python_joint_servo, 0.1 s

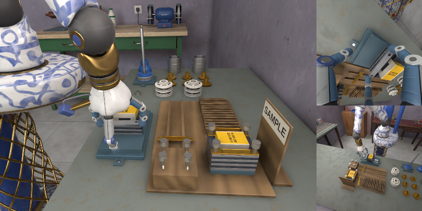R joints 55 43 26 116 -9 34 -119, 398 -165 64, -1 26 -97, -5 96 26, 99, tips 0 -52 147, 54 27 147, -53 27 147. Torso joints 576. Base. Camera 541 -579 355, -9 88 -47, 100 8 -3
arm.servo_j([0.966, 0.743, 0.450, 2.019, -0.161, 0.598, -2.082])
arm.gripper.move(0.099)
arm.move_thumb(0.000, -0.052, 0.147)
arm.move_index(0.054, 0.027, 0.147)
arm.move_middle(-0.053, 0.027, 0.147)
torso.move(0.576)
base.move(0.000, 0.000, 0.000)

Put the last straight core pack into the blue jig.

arm.servo_j([0.954, 0.746, 0.449, 2.024, -0.160, 0.587, -2.070])
arm.gripper.move(0.084)
arm.move_index(0.042, 0.024, 0.147)
arm.move_middle(-0.042, 0.024, 0.147)
